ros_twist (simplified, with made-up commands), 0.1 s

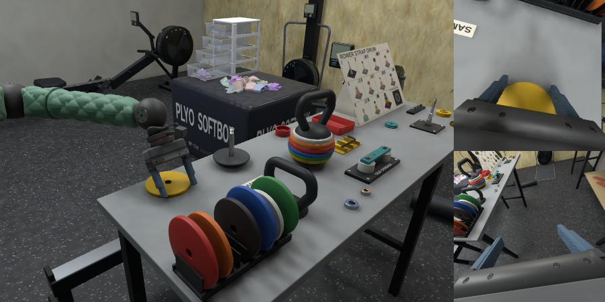R 469 -738 214, 81 20 -56, 23 -97 -1, 110. L 725 19 22, -1 -55 -83, -100 1 1, 85. Camera 302 -635 525, 60 66 -45, 74 -67 1

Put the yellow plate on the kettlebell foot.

right_twist: {linear: {x: 0.000, y: 0.000, z: 0.000}, angular: {x: 0.00, y: 0.00, z: 0.00}}
right_gripper: {position: 0.110}
left_twist: {linear: {x: 0.006, y: 0.092, z: -0.001}, angular: {x: 0.00, y: 0.00, z: 0.00}}
left_gripper: {position: 0.084}
